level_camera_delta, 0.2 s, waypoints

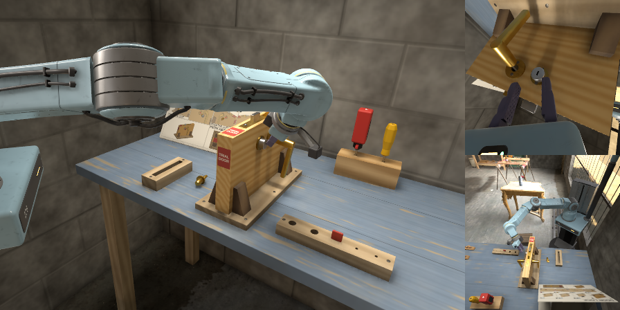R 112 289 716, -20 76 62, -48 47 -74, 37. Base. Camera 486, 2 42 91, 100 -5 0

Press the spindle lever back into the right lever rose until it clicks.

R527505523505504500503 B500500500
